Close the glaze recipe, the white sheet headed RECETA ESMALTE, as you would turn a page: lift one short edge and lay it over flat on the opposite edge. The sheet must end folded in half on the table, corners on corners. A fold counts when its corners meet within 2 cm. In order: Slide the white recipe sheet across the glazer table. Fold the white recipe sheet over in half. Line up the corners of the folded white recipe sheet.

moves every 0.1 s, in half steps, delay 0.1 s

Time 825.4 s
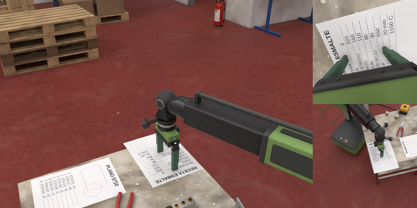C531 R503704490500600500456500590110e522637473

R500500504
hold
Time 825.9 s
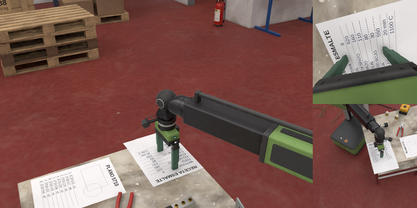C531 R503704490500600500456500590110e522637474

R501478508475494554500
R502464520475484560500
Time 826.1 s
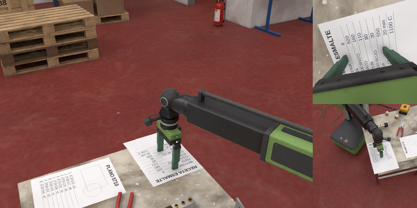C531 R503704490491600495456500590110e527637476

R506448540480468566500
R510434563490452571500
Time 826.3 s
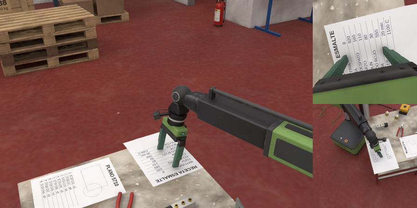C531 R503702491475596488453499588110e537637481

R514420587505436578500
R517406605519426585500
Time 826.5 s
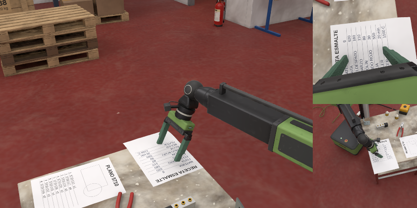C531 R504697496459589479443492582110e547637490

R520394619534422591500
R521384627545426596500
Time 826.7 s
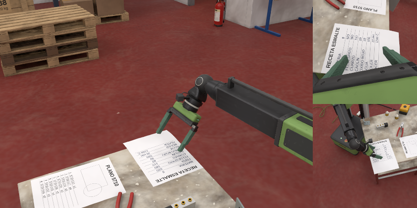C531 R505690504444578472431474568110e556637502

R521372629551434600500
R521364625553442602500
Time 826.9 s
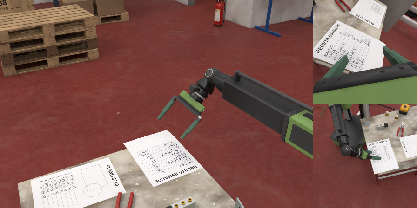C531 R507680514431564467429448547110e565637515

R520356615551456600500
R517350601545468596500
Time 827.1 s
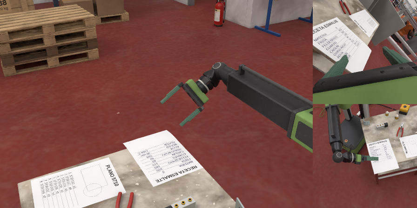C531 R508670525421548462441423524110e572637528

R513346577530482590500
R509350555515492579500
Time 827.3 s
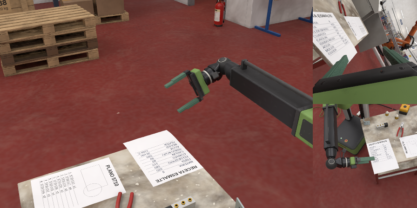C531 R510658534414530458464407507110e577637539

R507390532503498554500
R503436514499500530500
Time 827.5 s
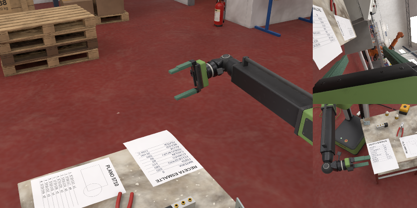C531 R511645539411512456487401500110e579637545

hold
hold
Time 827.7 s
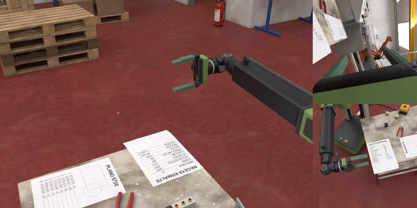C531 R511639541410502456498400500110e580637547

R500496500
hold
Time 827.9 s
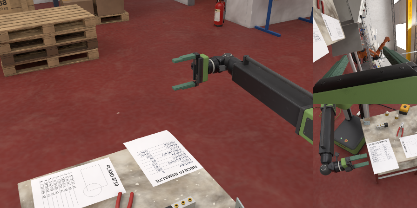C531 R511638541410500456499400500110e580637547

R500502500
R500508500
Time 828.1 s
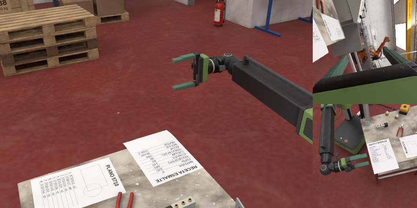C531 R511637541410500456500400500110e580637547

R500518500e500518500
R500528500e500528500
